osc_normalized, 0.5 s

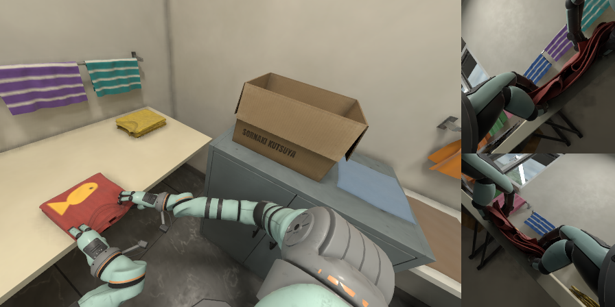R 575 -99 745, 62 51 -59, 46 37 81, 11, tips 14 32 101, 18 54 104, 3 56 104. L 550 20 745, 78 22 -58, -56 -16 -81, 11, tips 14 -32 101, 18 -54 104, 4 -56 104. Base. Head -49 31. Camera 176 -68 1282, 42 -64 -64, -73 -66 18

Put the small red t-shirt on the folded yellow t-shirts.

[0.000, -0.001, 0.009, -0.111, 0.128, -0.005, 0.62, -0.007, -0.038, 0.010, 0.001, 0.018, 0.009, 0.000, -0.001, 0.011, -0.003, -0.001, 0.012, -0.034, 0.153, -0.001, 0.62, -0.008, 0.053, 0.014, 0.001, -0.021, 0.009, 0.000, 0.000, 0.000, 0.000, 0.000, 0.000, 0.000, 0.000]
